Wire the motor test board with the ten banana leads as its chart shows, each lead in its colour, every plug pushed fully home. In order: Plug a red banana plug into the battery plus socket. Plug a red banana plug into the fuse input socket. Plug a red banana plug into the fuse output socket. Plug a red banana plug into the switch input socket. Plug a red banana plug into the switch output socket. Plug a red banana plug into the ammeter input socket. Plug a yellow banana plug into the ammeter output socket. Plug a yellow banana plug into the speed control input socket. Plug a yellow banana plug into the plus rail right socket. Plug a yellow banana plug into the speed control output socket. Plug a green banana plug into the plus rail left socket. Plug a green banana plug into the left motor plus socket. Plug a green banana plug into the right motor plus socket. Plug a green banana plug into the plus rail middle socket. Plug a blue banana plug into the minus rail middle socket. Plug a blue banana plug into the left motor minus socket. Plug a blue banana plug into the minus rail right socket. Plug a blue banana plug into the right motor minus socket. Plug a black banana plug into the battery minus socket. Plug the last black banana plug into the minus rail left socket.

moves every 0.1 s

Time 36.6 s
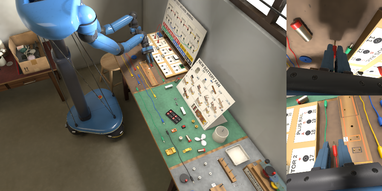C553 R518825583532564430409500458022e452770562 L488825653516593466591499541011e410782634

R503508501500499500500
R502509501
R501509501
R500508500
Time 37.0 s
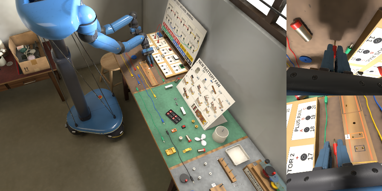C553 R519829584533564430409500458018e454768563 L488825653516593466591499541011e410782634

R500508500
R500509500
R500508500
R499505500
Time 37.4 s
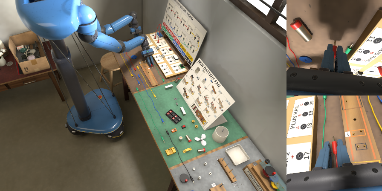C553 R519832584532564430409500458018e455766565 L488825653516593466591499541011e410782634

R500502500
hold
R500501500501500501483
hold
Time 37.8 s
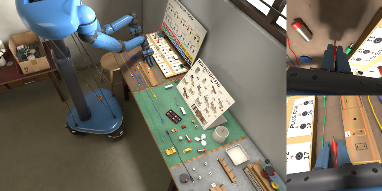C553 R519833584532565431409500458018e455766565 L488825653516593466591499541011e410782634

R500501500500500500500
hold
hold
hold
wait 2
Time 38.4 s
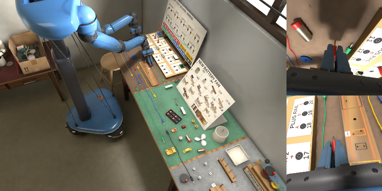C553 R519833584532564430409500458011e455766565 L488825653516593466591499541011e410782634

R500498501
R500496501501500500500
R499492502503501500500 L500498500
R498488504505503499500 L500496500
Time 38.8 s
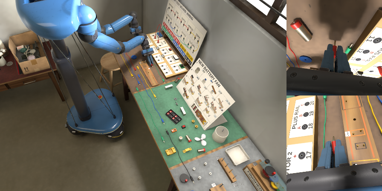C553 R519831584532566432409501458011e454767564 L488825653516593466591499541011e410782634

R497485507511506498500 L500493500
R497484510517510498500 L499490500
R496485511522512498500 L499488500
R496485511525514497500 L500487500
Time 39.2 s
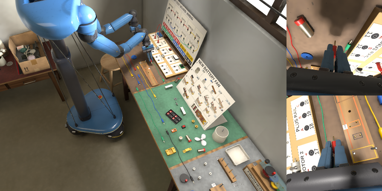C553 R517823589525582449404514475011e452772558 L488820653516593466591499541011e410782634

R496485511526514497500 L501487498499497500500
R496485511525514497500 L501487496498494499500
R496486510525514497500 L502489494497488497500
R495487509526514497500 L504490492496481495500
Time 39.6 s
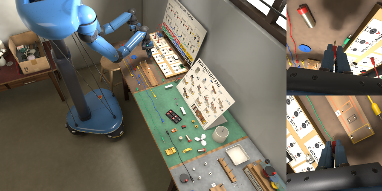C553 R516818593522594475403523500011e450777550 L489816652521592466586499550011e409782633

R495488508526514497500 L504491490496477494500
R495489507525514497500 L504491489496476494500
R495489507526514497500 L505492489495475493500
R494490507526514497500 L505492489495475493500
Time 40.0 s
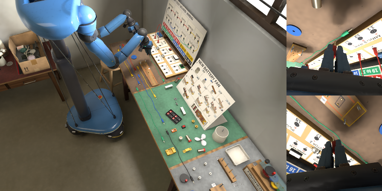C553 R514813597525596508407521530011e444783540 L491812647541587472562496578011e400786628

R494491507526513497500 L504492488495475493500
R494491507525513496500 L504492488495475493500
R494491507524513496500 L504493489496476494500
R494492506523512497500 L504493490496478494500
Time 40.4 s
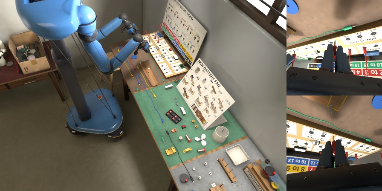C553 R511808600536584541418507557011e434787529 L493808641559579487524498597011e390789621

R495494504518509498500 L503495492497483495500
R497497503511506499500 L502497495498489497500
R499499502505503499500 L501498498499495499500
hold
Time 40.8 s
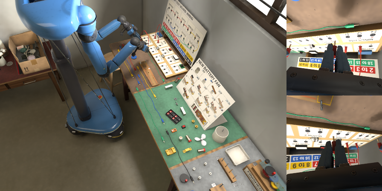C553 R509807601541577549423500564011e428789524 L494807640564577494510500599011e385789618

L500500500500500500500
R500500500500500500500
hold
R499495499e500495500 L500494500e500495500
R500486500e500487500 L500486500e500487500
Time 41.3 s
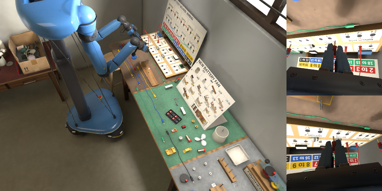C553 R509806601541577550423500564011e428788524 L494806640564577494510500599011e385789618

R500479500e501481500 L500479500e500481500
R500478500e501479500 L500478500e500479500
R500480500e500479500 L500480500e500479500
R500486500e499484499 L500486500e499484500
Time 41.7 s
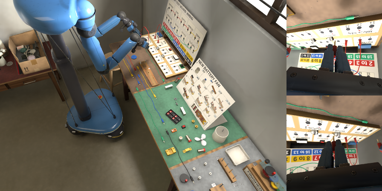C553 R509797601541577549423500564011e428779524 L494797640564577494510500599011e386780619

hold
hold
hold
hold
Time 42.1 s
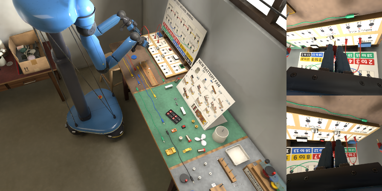C553 R509796601541577549423500564011e428778524 L494796640564577494510500599011e386778618

hold
R506502504 L507502500
R514506509 L517506501
R525511517 L530512504
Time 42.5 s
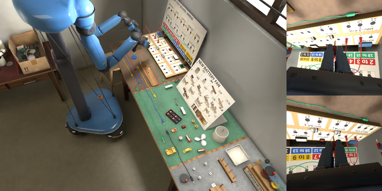C553 R512797603541577549423500564011e430777526 L497797640564577494510500599011e388778619

R533516523 L541517506
R539519526 L547519506
R541520527 L549520506
R540519527 L549519506
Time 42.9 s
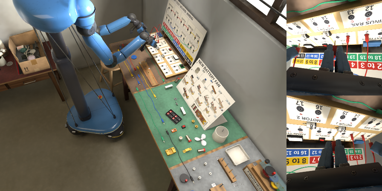C553 R526804613541577549423500564011e443773536 L514804642564577493510500599011e404774624

R537519526 L547519505
R531519522500501500500 L539519504
R524519517 L530519503
R515517512 L519517501
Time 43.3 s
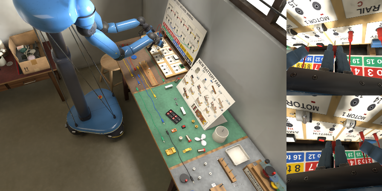C553 R543814624541577549424500564011e456765546 L535814644564577493510500599011e420767627

R508515508 L511515499
R503511505 L506512498
R502507503 L503507499
R501504501 L501504500
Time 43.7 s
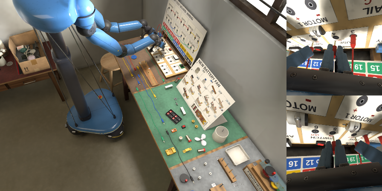C553 R545819627541577549424500564011e459762549 L538819644564577494510500599011e424765628

L500501500499500500500
hold
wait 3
R499499500
hold
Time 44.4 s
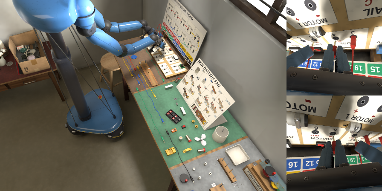C553 R545820627541577549424500565011e459762549 L539820644564577493510501599011e424765628

hold
hold
R500502500 L500502501
R501505500 L500504501
R501506500 L500505500
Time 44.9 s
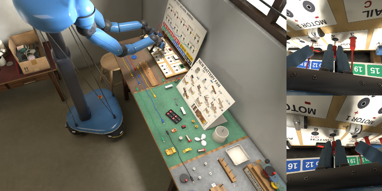C553 R545821627541577549424500564011e460761549 L539821644564577493510501599011e424765628

R500506500 L500506500
R499506500 L500506500
R499506499 L499506500
R499505499 L499505500
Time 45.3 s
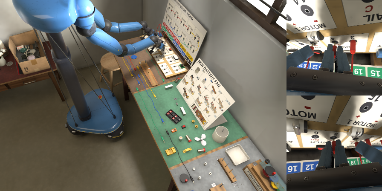C553 R545823627542576549424500565011e460761549 L539823644565576493510500599011e425765628

hold
hold
R499508499 L498508500500500502500
R499512499498500502500 L498512500
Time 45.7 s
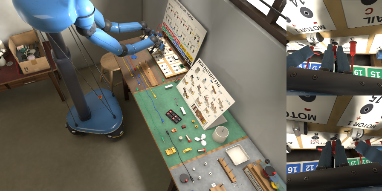C553 R545824627542576550424500565011e460761549 L539824644564576493510500599011e425764628

R498515499 L497515500500500503500
R498516498498500502500 L497516500
R498516498 L497516500500500504500
hold
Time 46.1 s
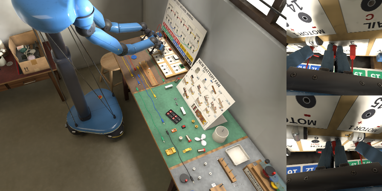C553 R545826627542576549424500565011e461760550 L539826644565576493510500599011e426764628

hold
hold
hold
R499506499498500502500 L498506500500500502500
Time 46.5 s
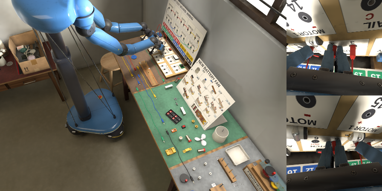C553 R545826627542576549424500565011e461760550 L539826644564576493510500599011e426764628

R500501500499500501511 L500501500500500501511
R500500500 L500500500
R500500501500500500500
L500500500500500500500
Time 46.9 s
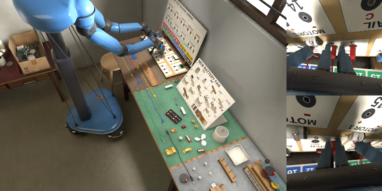C553 R545826627542576549424500565019e461761550 L538826644564577493510500599022e425764628

hold
R500500500
R499499499 L499499500
R497496497 L496495500
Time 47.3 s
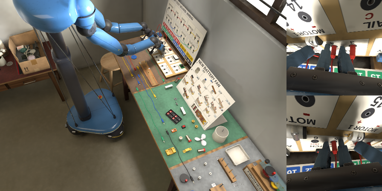C553 R545826627541577549424500565022e460761550 L538825644564577493510500599022e425764628

R495492493 L492491501
R490486487 L484486502
R484482481 L475483502
R477485474 L465485503
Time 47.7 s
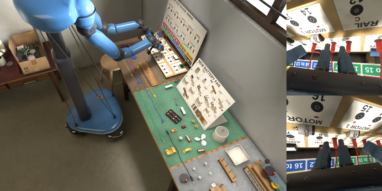C553 R540820620542577549424500565022e454766544 L530819645564577493510500599022e417769627

R472489467 L457490504
R468494462 L451494505
R466496460500500500504 L448496505500501500504
R467497459498499500500 L448498505501501501500
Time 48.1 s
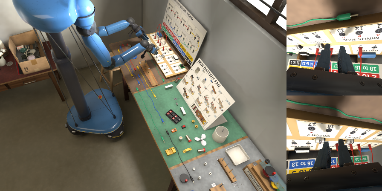C553 R526817604541577549424500565022e438775530 L508816647564577493511500599022e399776623

R471497460496498501500 L452498506502502504500
R479497462490496502500 L462497507506504508500
R488497465484493503500 L472497507510507513500
R496497467479491503500 L480497508513509518500
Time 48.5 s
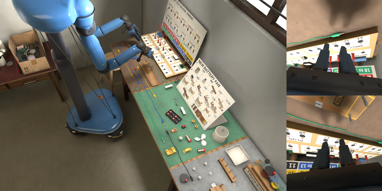C553 R517815587536585538419509558026e430778523 L492815650552585498519491598026e389778621

R501496469475489504500 L486496508515510521500
R503495469473489505500 L488494508516511522500
R502494469473489504500 L487494508516511522500
R501493470474489504500 L488494507515510521500
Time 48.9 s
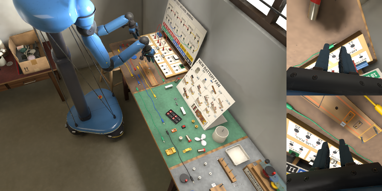C553 R518813574527596507410522537026e436776527 L487813654524596514539478589026e398776622

R501494473476490504500 L489494506514509519500
R501496480482492503500 L492495505511507514500
R501497487488495502500 L495497504507505510500
R501498493494498501500
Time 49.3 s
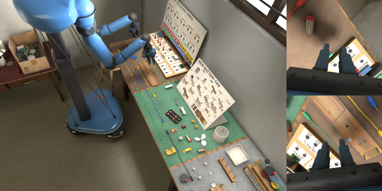C553 R519811566523596487406526522026e440775531 L484811656507596526552474582026e404775622

L499499500501501502500
hold
hold
L500500500 B499501500
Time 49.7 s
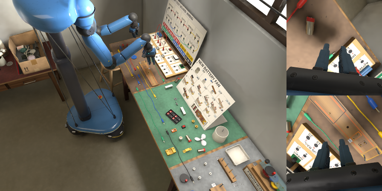C553 R519811566523596487406526522026e441775531 L483811656506596526552475581026e405774622

B492504500
B480510499
B468516498
B460520498
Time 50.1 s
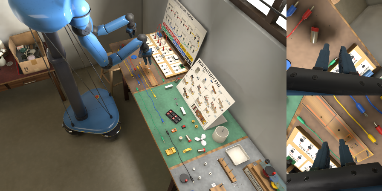C553 R509812566522597487406525522026e432775531 L474811656506596526553475581026e396774623

B458520499
B462518499
B472514499
B485508499
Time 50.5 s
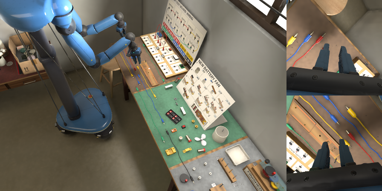C553 R490810567524596486406526522026e414775532 L455810657507596526553474581026e378774624

hold
hold
hold
hold
